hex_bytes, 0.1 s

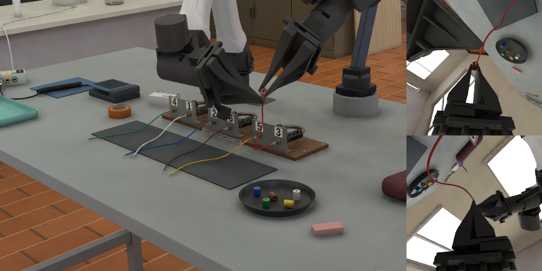R 83 346 1167, 80 5 -60, 54 -50 68, 0. L 96 315 1127, -67 49 -55, 73 55 -40, 11. Camera 1293, -1 33 94, 100 4 0

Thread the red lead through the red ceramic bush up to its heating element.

800800800800800800FFF8067FE7FE80680A80FE52
